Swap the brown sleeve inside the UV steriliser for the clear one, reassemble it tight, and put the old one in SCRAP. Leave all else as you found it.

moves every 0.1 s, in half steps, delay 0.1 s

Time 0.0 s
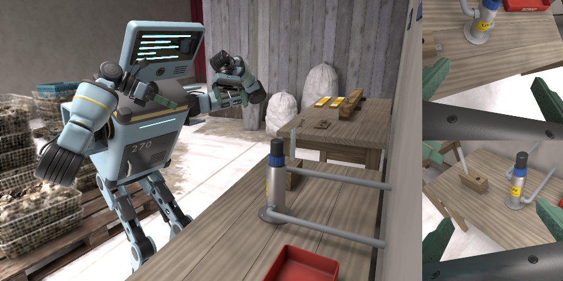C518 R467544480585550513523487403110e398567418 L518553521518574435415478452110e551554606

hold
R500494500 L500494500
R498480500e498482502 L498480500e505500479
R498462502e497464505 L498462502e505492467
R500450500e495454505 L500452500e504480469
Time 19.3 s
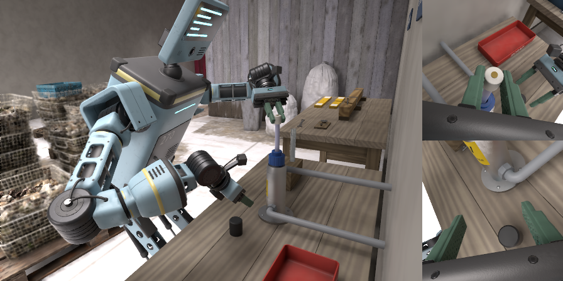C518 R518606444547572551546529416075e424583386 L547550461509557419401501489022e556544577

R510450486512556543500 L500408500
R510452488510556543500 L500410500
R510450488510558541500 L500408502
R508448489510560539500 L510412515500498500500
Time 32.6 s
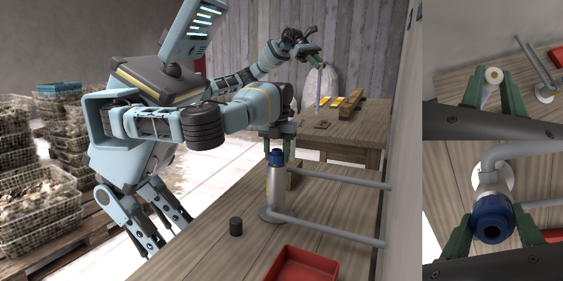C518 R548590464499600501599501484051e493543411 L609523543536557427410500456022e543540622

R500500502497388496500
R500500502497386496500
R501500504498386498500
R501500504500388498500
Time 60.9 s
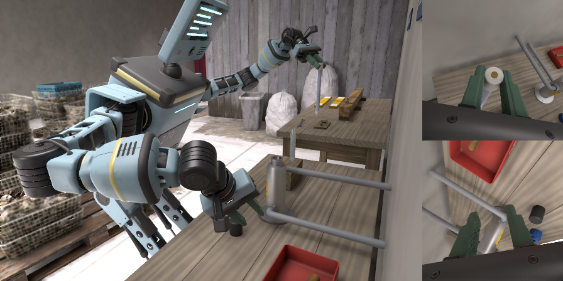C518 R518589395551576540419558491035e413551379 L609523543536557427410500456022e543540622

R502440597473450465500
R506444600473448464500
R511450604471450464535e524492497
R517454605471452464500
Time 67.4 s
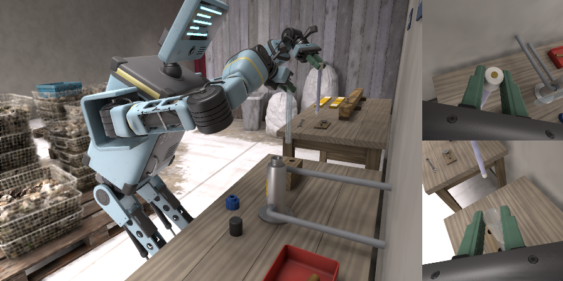C518 R568538505567556549560500420022e495534416 L609523543536557427410500456022e543540622

R461460411500506502500
R458466407500506500500e442488434
R458480405500506500500
R458490403500506500500
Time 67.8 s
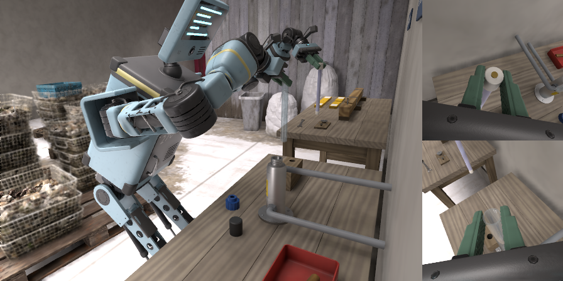C518 R557531483569556546555500417022e483532402 L609523543536557427410500456022e543540622

R458504407500506500500
R462510415500506500500
R471512436
R482510456500502502500
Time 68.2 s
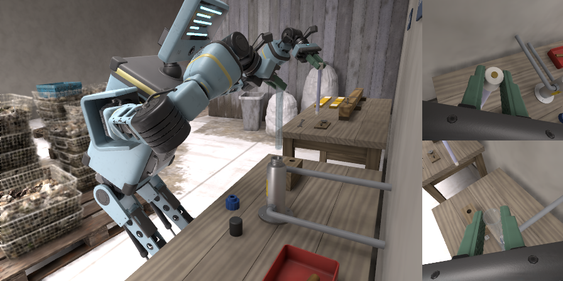C518 R550532468570556544553500415022e469537391 L609523543536557427410500456022e543540622

R493506479
R499502492500502500500
hold
hold
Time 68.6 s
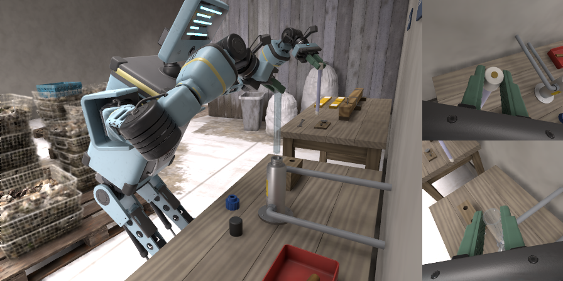C518 R549533465571556543552500415022e467538389 L609523543536557427410500456022e543540622

R498508500498500500500
R496518503496500501500
R498526500
R500532500
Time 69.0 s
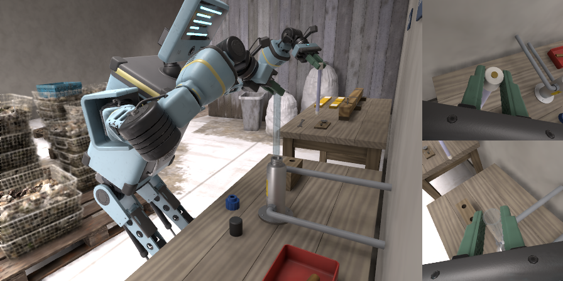C518 R549536465571557542552499415022e467539389 L609523543536557427410500456022e543540622

R500544500e491518493
R500558500e486526490
R500574498e487534492
R500586500e484542490
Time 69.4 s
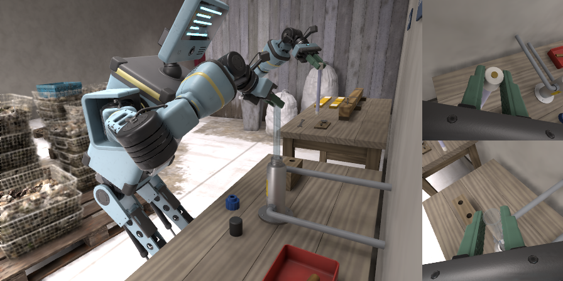C518 R549548465571557542552499414022e464545387 L609523543537557427410500456022e543540622

R500592500e485546492
R500592500e487546496
R500594500e488546498
R500590500
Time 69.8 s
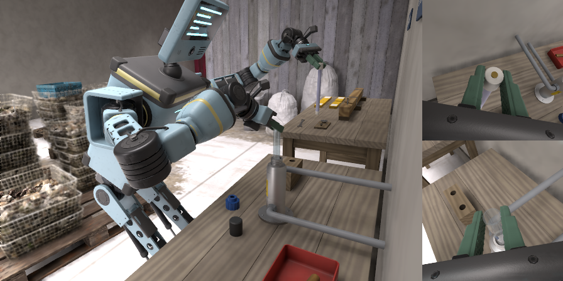C518 R549568465571557542552499414022e461555386 L609523543536557427410500456022e543540622

R500580500
R500566500
R500546500
R498530500500500502533
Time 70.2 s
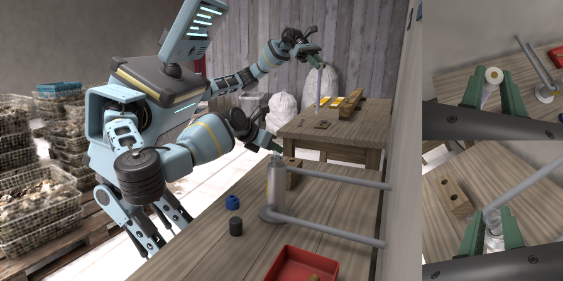C518 R549583465571557542552499414022e459563386 L609523543536557427410500456022e543540622

R498516500
hold
hold
hold
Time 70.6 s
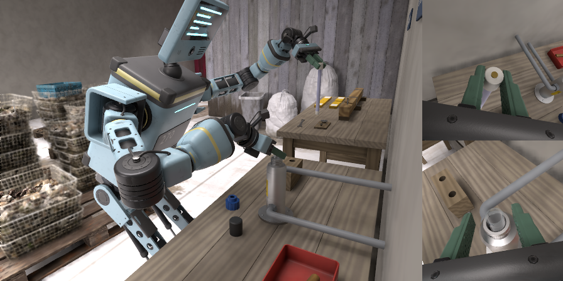C518 R549585465570557542552500414055e459564386 L609523543536557427410500456022e543540622

hold
hold
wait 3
R491482493
R479464491496498499530
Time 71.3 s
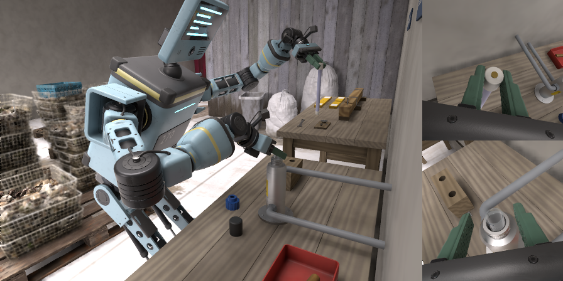C518 R549584465570558542552500414055e458563386 L609523543536557427410500456022e543540622

R456458502480488501500e492454489
R434468521462474503500e505442493
R423496541444460506500
R423526553437450509500
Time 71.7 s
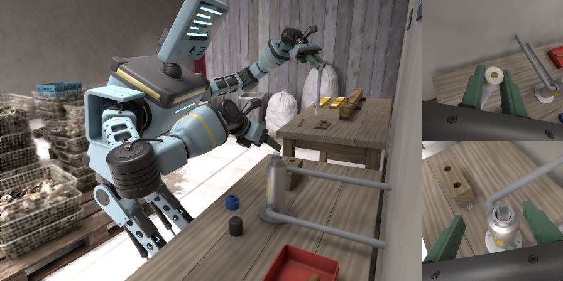C518 R538577467564566539563484424085e460553385 L609523543536557427410500456022e543540622

R431546552435442511500
R437558543437438513500
R448572532444436516500e562480540
R456584520448432520500e556490540
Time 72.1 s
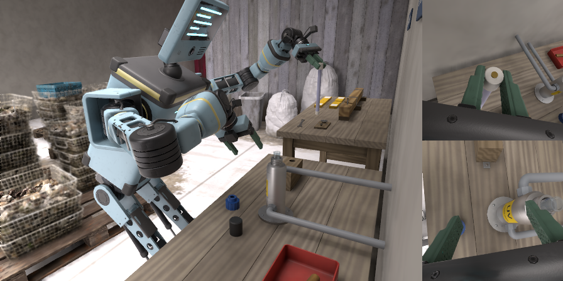C518 R523588477543586526589465471085e474547393 L609523543536557427410500456022e543540622

R463594511452430521500e552506541
R468600505457428524500e551520545
R470600502464428527500e547524544
R474590504469434527500e545522546
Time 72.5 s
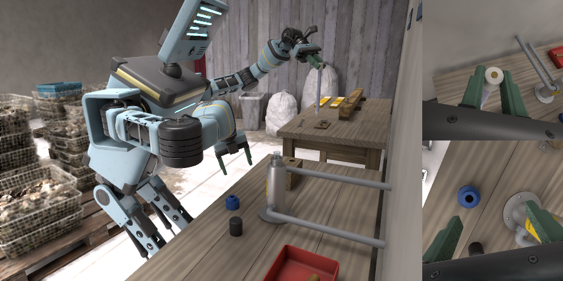C518 R515608480517598511593481531085e485550402 L609523543536557427410500456022e543540622

R480570503479448521500
R486546502488464516500
R492522499493482509500
R498506498498494502500
